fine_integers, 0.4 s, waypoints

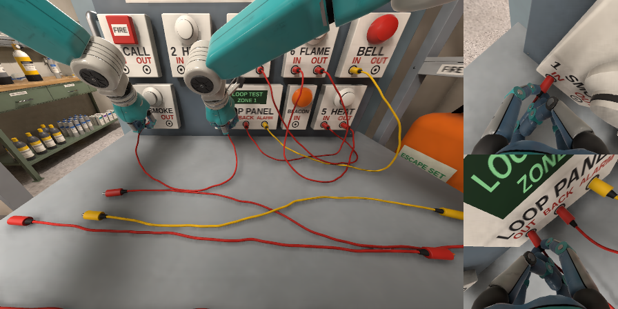R 624 16 66, 63 -16 -76, -78 -9 -62, 0, tips 0 24 80, 9 0 124, 0 -5 97, -8 0 124. L 629 273 67, 60 12 -79, 80 -13 58, 0, tips 0 -24 79, 9 0 124, 0 5 96, -8 0 123. Base. Head 0 32. Camera 164 0 246, 85 0 -53, 0 -100 0
62424,1581,6612,-19201,18491,-8485,0,0,2391,7958,884,0,12412,0,-493,9671,-827,0,12365,62889,27338,6702,19867,18219,7837,0,0,-2384,7944,931,0,12370,0,543,9599,-797,0,12280,0,0,0,-3,5564

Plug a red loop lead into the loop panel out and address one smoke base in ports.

62588,1342,6616,-19155,18479,-8541,0,0,2301,8378,-244,0,11978,0,-1132,8661,8,0,12182,63014,27402,6699,19821,18171,7906,0,0,-2279,8357,156,0,12045,0,1182,8584,-82,0,11924,21,0,0,-3,5554
